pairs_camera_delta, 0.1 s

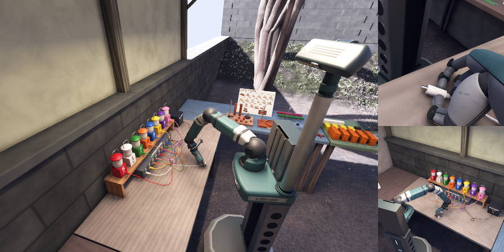R 117 313 1441, 38 75 54, 20 50 -84, 0, tips 18 35 105, 23 56 107, 6 44 71. Base. Camera 1752, 2 -86 -51

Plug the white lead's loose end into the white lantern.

position x=-2 y=-10 z=-6 rotation rx=+0.8 ry=+1.0 rz=-0.2 grip=-1 thumb thumb_x=+2 thumb_y=+15 thumb_z=-7 index index_x=-1 index_y=-14 index_z=-7 middle middle_x=+0 middle_y=+0 middle_z=-2 | base forward=+0 left=+0 turn_left=+0.0
